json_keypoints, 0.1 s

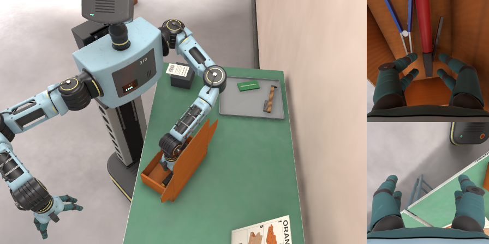R 330 -519 241, 0 0 -100, 0 100 0, 112, tips 19 -66 131, 19 66 131, -19 66 131, -19 -66 131. L 395 -77 62, 1 0 -100, 100 2 1, 39, tips 19 28 131, 19 -28 131, -19 -28 131, -19 28 131. Base. Camera 826 -413 1220, -42 39 -82, 69 73 0
{"right": {"points": [329.7, -519.0, 361.2, 329.6, -584.9, 241.2, 329.5, -453.2, 241.2], "thumb": [18.9, -65.8, 131.0], "index": [18.6, 66.2, 130.8], "middle": [-18.6, 66.3, 131.0], "ring": [-18.6, -66.2, 131.1]}, "left": {"points": [394.0, -76.7, 182.2, 424.6, -76.0, 62.4, 365.1, -77.3, 62.0], "thumb": [18.8, 28.0, 130.8], "index": [18.6, -27.7, 131.1], "middle": [-18.6, -27.6, 130.8], "ring": [-18.6, 27.7, 130.9]}, "base": [0.0, 0.0, 0.000]}

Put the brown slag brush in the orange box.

{"right": {"points": [329.7, -519.1, 361.3, 329.6, -585.0, 241.3, 329.5, -453.3, 241.3], "thumb": [18.8, -65.3, 130.8], "middle": [-18.6, 66.2, 131.1], "ring": [-18.6, -66.1, 131.2]}, "left": {"points": [390.7, -76.8, 234.5, 420.5, -75.9, 114.6, 362.1, -77.1, 114.4], "thumb": [18.8, 26.0, 130.8], "index": [18.6, -25.8, 131.2], "middle": [-18.6, -25.7, 130.8], "ring": [-18.6, 25.8, 130.9]}, "base": [0.0, -0.1, 0.000]}
